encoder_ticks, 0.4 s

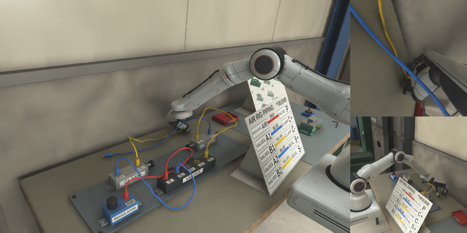R joints -12 63 71 -94 49 49, 832 -28 7, -2 -67 -74, 100 -3 0, 0, tips 24 53 154, 30 83 156, 9 62 100, -14 57 89, -30 56 81. Torso joints 579. Base. Camera 1 839 627, 66 -63 -42, -67 -74 5
1916,2764,2856,982,2603,2608,0,24,53,154,30,83,156,9,62,100,-14,57,89,-30,56,81,579,0,0,2048

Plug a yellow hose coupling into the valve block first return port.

1915,2769,2856,984,2602,2605,0,28,74,142,29,62,144,9,62,93,-14,58,83,-30,58,75,578,0,0,2048
